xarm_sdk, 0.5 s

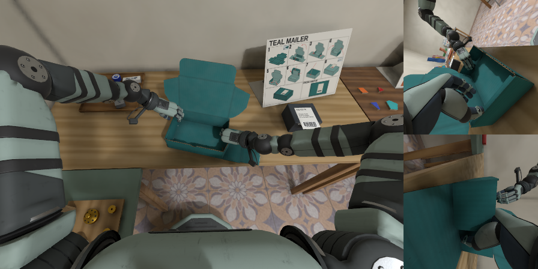R 496 -118 21, 61 2 -79, 16 98 14, 0, tips 10 29 105, 17 40 105, 3 42 105, -11 43 103. L 535 103 105, 23 -12 -97, 17 98 -8, 28, tips 11 -17 104, 17 -58 105, 4 -57 105, -11 -55 102. Base. Head -1 58. Camera 123 -2 644, 53 -1 -85, -2 -100 0
right.set_servo_cartesian([496.1, -118.0, 21.5, 169.9, 36.2, 164.6])
right.set_gripper_position(0)
right.move_thumb(9.7, 28.7, 104.6)
right.move_index(17.4, 40.2, 104.8)
right.move_middle(3.3, 42.1, 105.3)
right.move_ring(-10.5, 43.1, 102.7)
left.set_servo_cartesian([534.8, 102.5, 104.5, -175.4, 14.2, 171.2])
left.set_gripper_position(293)
left.move_thumb(10.9, -17.0, 104.0)
left.move_index(16.7, -57.9, 105.2)
left.move_middle(3.6, -56.9, 105.0)
left.move_ring(-10.6, -55.4, 102.3)
base.move(0.0, 0.0, 0.0)
head.move(-1.3, 58.0)

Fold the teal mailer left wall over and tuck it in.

right.set_servo_cartesian([494.0, -120.4, 21.6, 169.9, 36.0, 164.0])
right.set_gripper_position(60)
right.move_thumb(9.5, 26.1, 104.7)
right.move_index(17.4, 45.9, 106.1)
right.move_middle(3.3, 46.1, 105.7)
right.move_ring(-10.6, 46.7, 102.7)
left.set_servo_cartesian([514.4, 30.5, 79.9, -179.5, 0.0, 177.2])
left.set_gripper_position(671)
left.move_thumb(12.5, -0.5, 104.0)
left.move_index(17.6, -76.4, 105.2)
left.move_middle(3.6, -76.5, 105.1)
left.move_ring(-10.6, -76.6, 102.4)
base.move(-0.1, 0.0, 0.0)
